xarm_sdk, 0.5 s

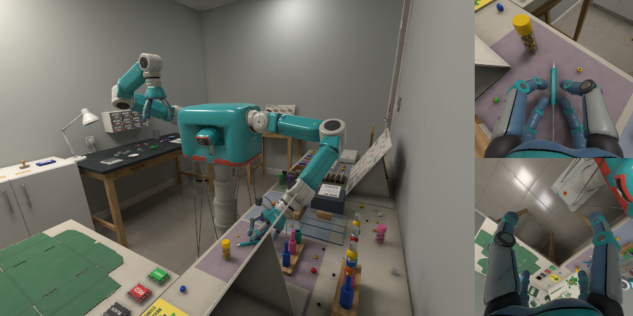R 349 -60 398, 0 0 -100, 0 100 0, 126, tips 0 -73 123, 72 0 123, 0 72 123, -72 0 123. L 431 432 21, 47 -53 -70, -21 -84 50, 29, tips 0 21 123, 21 0 123, 0 -21 122, -21 0 122. Base. Camera 983 733 496, -80 -52 -29, -53 85 -5
right.set_servo_cartesian([349.2, -60.3, 397.8, 180.0, -0.1, 180.0])
right.set_gripper_position(850)
right.move_thumb(0.0, -72.6, 123.2)
right.move_index(72.4, 0.0, 123.3)
right.move_middle(0.0, 72.4, 123.3)
right.move_ring(-72.4, 0.0, 123.3)
left.set_servo_cartesian([430.8, 432.2, 21.0, 144.3, -30.6, 6.2])
left.set_gripper_position(195)
left.move_thumb(0.0, 21.3, 123.1)
left.move_index(21.3, 0.0, 122.9)
left.move_middle(0.0, -21.1, 122.5)
left.move_ring(-20.7, 0.0, 122.5)
base.move(0.0, 0.0, 0.0)

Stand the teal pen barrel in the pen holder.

right.set_servo_cartesian([349.4, -60.2, 397.7, 180.0, -0.1, 180.0])
left.set_servo_cartesian([430.9, 432.7, 20.1, 144.4, -30.5, 6.2])
left.set_gripper_position(104)
left.move_thumb(0.0, 13.2, 123.2)
left.move_index(14.0, 0.0, 123.0)
left.move_middle(0.0, -14.1, 123.1)
left.move_ring(-13.8, 0.0, 123.2)
base.move(0.1, 0.0, 0.0)
